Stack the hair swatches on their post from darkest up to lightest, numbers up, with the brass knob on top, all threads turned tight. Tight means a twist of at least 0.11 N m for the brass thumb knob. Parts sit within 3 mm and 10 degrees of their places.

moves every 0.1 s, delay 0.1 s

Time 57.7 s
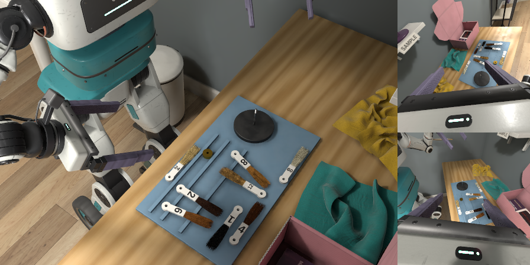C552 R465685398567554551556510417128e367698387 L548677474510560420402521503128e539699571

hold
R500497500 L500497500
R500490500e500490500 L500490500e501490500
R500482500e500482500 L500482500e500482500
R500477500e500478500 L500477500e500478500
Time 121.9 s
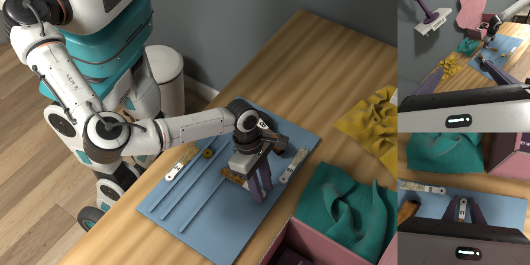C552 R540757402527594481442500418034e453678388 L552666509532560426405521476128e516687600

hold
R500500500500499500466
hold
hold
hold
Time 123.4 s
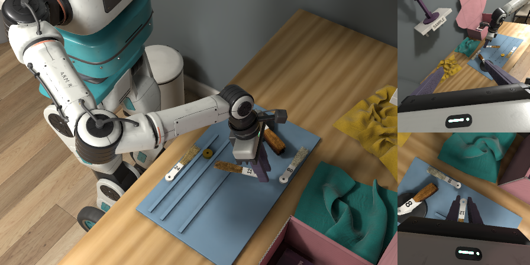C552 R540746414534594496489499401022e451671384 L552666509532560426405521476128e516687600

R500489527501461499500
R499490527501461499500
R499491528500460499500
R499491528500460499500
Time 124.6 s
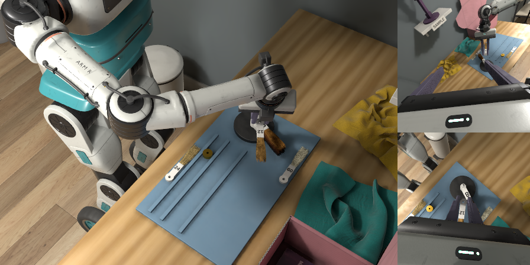C552 R538734450493592538599501516022e470669403 L552666509532560426405521476128e516687600

R497497524501466500500
R498497521500476499500
R498497517499487499500
R499500509500494500500
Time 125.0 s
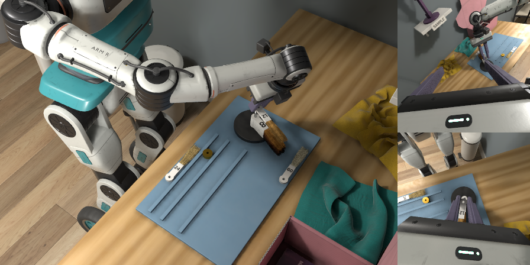C552 R537732459480592533586500551022e478667415 L552666510532560426405521476128e516687600

R501504503
R501507501
R500507500
R500505499
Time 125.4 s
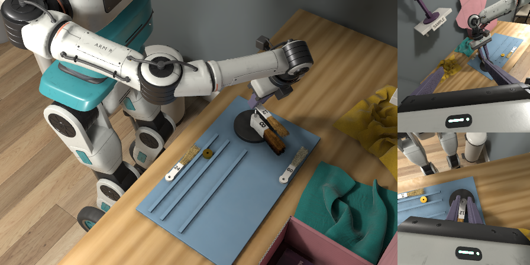C552 R537735460479592534585500553022e479668417 L552666509532560426405521476128e516687600

R500503499
hold
hold
hold
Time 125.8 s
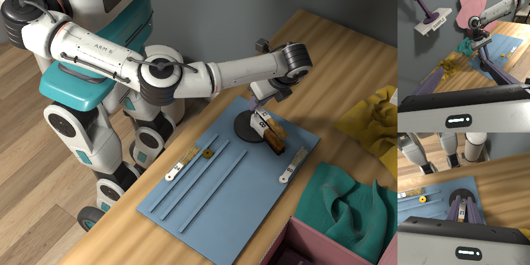C552 R537735460479592534585500553022e479668417 L552666509532560426405521476128e516687600

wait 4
R500502500
R499503500
R499503500
R500504500
R500505500
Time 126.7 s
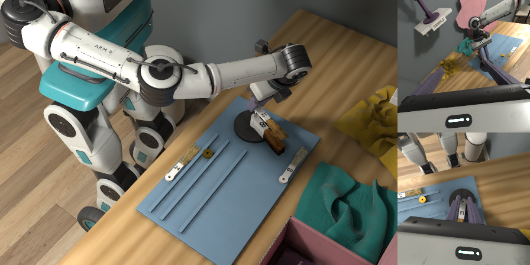C552 R537737460479592534585500552022e478669417 L552666509532560426405521476128e516687600

R500504500
R500502500
R500501500
hold
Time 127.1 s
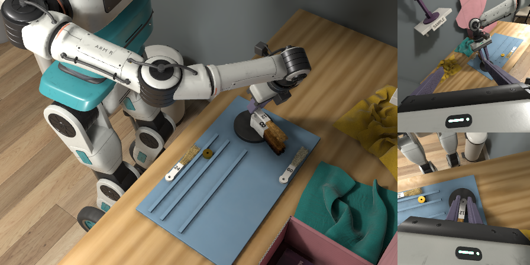C552 R537738460479592534585500552022e478669417 L552666509532560426405521476128e516687600

hold
R500504500
R500507500
R500509500
R500508500
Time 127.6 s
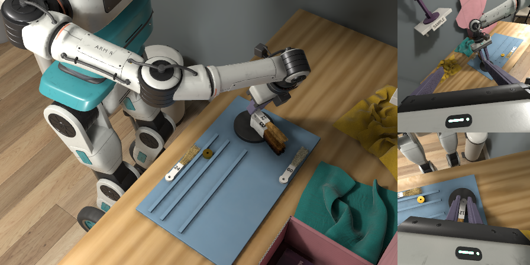C552 R537740460479592534585500552022e478671418 L552666509532560426405521476128e516687600

R500505500
hold
hold
R500505500
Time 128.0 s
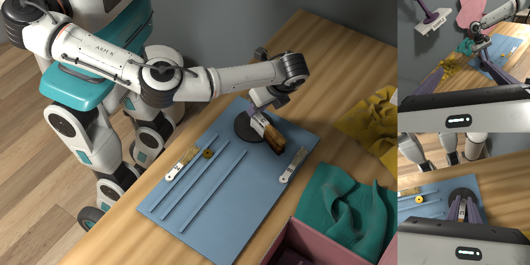C552 R537742460479592534585500552022e478671418 L552666509532560426405521476128e516687600

R500509500
R500508500
R500504500
R500502500
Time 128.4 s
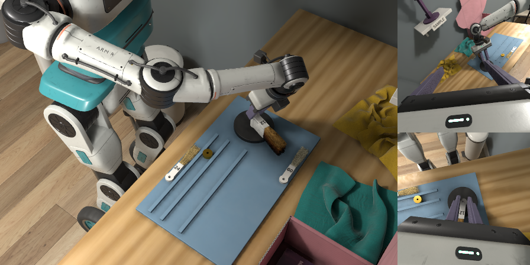C552 R536745460479592534585500553022e478673419 L552666509532560426405521476128e516687600

hold
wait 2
R500500500500500500512
hold
hold
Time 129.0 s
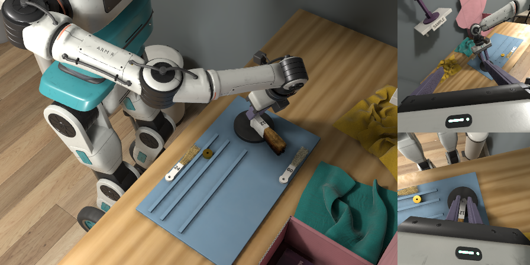C552 R536745460479592533585500553025e478673419 L552666509532560426405521476128e516687600

hold
hold
hold
R500493500
R500481500
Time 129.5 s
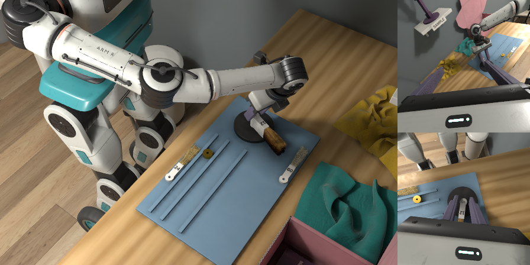C552 R536745460479592533585500553034e478672419 L552666509532560426405521476128e516687600

R498471498500507500500
R493468495500520500500
R487476490500531500500
R483489487500536500500
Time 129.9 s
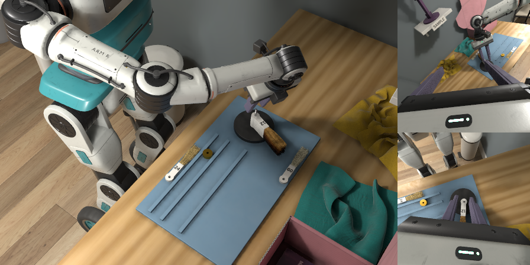C552 R534732458489592537596500528034e471668404 L552666509532560426405521476128e516687600

R481501486500537500500
R481507486501537500500
R481508486501538501500
R481507485501538501500
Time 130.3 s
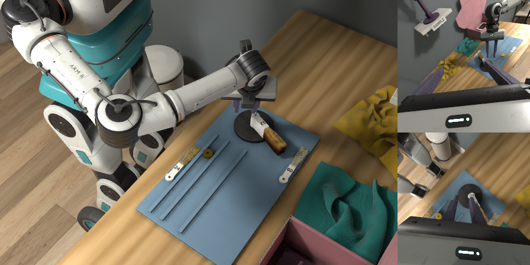C552 R527734452509592538598499479034e454670386 L552666509532560426405521476128e516687600

R481507484500538501500
R480508483500538501500
R481508483500537501500
R480507483500537501500
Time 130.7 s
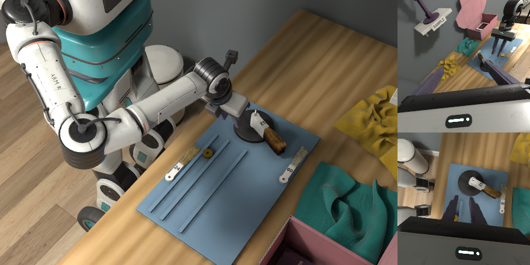C552 R518737445528592527571499430034e441671378 L552666509532560426405521476128e516687600

R479507482500538501500
R479508481500539501500
R479508481500538500500
R479507481500538500500e492508499
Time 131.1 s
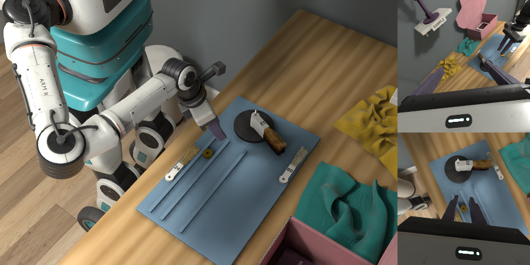C552 R509740437537592508522500402034e433674376 L552666509532560426405521476128e516687600

R478507481501538501500e495508501
R477508481500538501500e498511503
R477509482500536501500e499513504
R476512483500532500500e497513504
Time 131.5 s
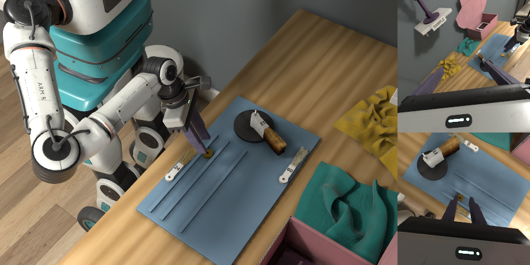C552 R499743429536593487466500406034e431679377 L552666509532560426405521476128e516687600

R481513486500523500500
R489512492500512500500
R495509496
R498504499500501501500
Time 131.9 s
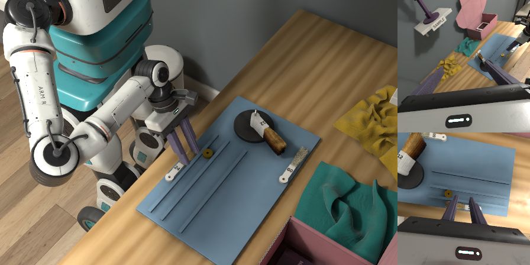C552 R492749424531593478441500419034e428682377 L552666509532560426405521476128e516687600

hold
hold
hold
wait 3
R500504500
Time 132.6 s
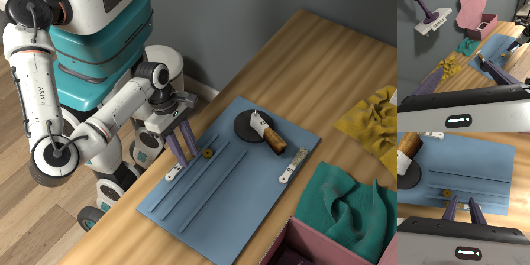C552 R492749424530593478441500419034e429682377 L552666509532560426405521476128e516687600

R500508500
R500511501
R500513500
R499512500
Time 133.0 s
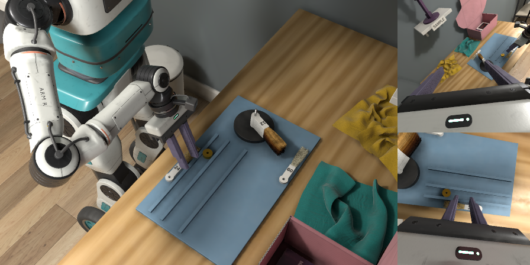C552 R492753424530593478441500419034e428684378 L552666509532560426405521476128e516687600

R500508500
R500506500
R500505500
hold
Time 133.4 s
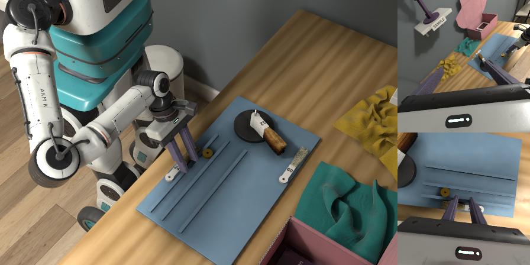C552 R492756424530593478441500419034e428685378 L552666509532560426405521476128e516687600

hold
R499502501
R498502502
R496503503
R496503503
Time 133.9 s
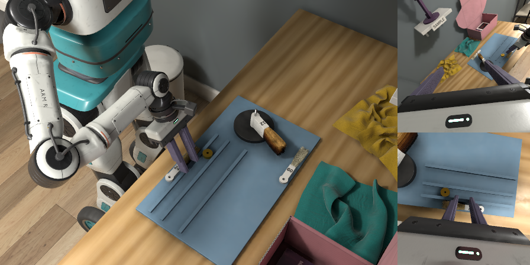C552 R492756424531593478441500419034e427686378 L552666509532560426405521476128e516687600

R495503503
R495502503
R495502503
hold
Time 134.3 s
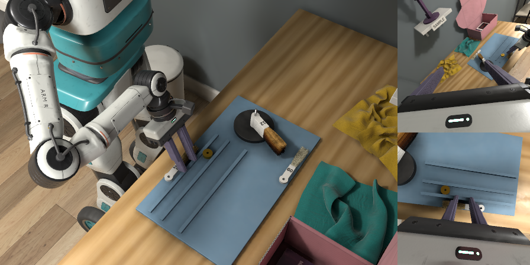C552 R490757425531593478441500419034e427687379 L552666509532560426405521476128e516687600

hold
R499500501
R500495501
R501490500
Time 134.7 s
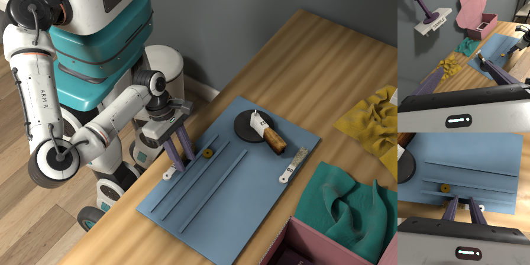C552 R490756426530593478441500419034e427686379 L552666509532560426405521476128e516687600

R501491499
hold
hold
hold
R500494499500496500489
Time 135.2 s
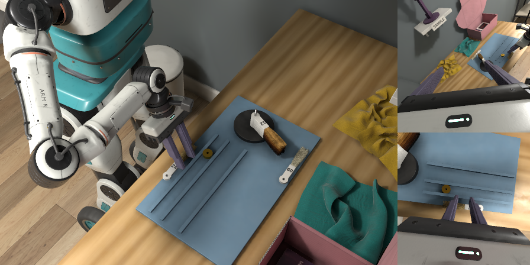C552 R490754425530593478441500419034e427685378 L552666509532560426405521476128e516687600

R499488499500490500500
R498488500500481501500
R498491500501473501500e479478488
R496494500501468502500e474476487
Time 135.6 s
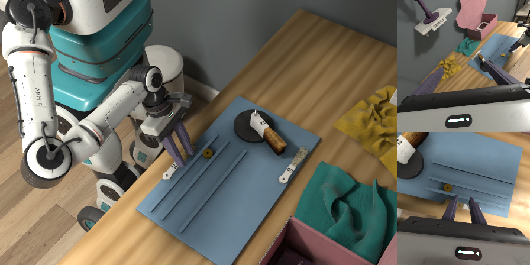C552 R489749425534593487464500407023e421679374 L552666509532560426405521476128e516687600

R495496499501466502500e472477489
R494497499501465502500e474479492
R493498498500465502500
R492500498499465502500
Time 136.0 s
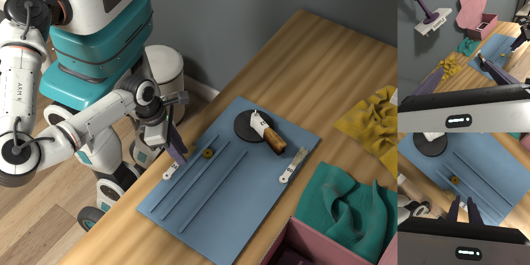C552 R487748425534594503509500400023e411670371 L552666509532560426405521476128e516687600

R492501497499465502500
R492501497499465502500
R492502497499466502500
R492503497499470501500
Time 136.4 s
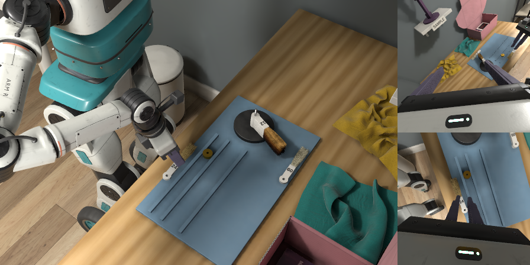C552 R483748423525595517557500418023e406666370 L552666509532560426405521476128e516687600

R494504497499475501500
R496504498499484501500
R498504499500492500500
R499503499500497500500
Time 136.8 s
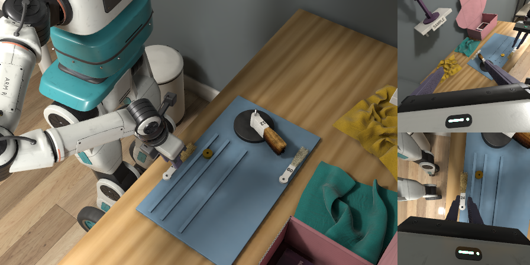C552 R481750423518596523580500440023e407666370 L552666509532560426405521476128e516687600

R499501500
hold
hold
hold
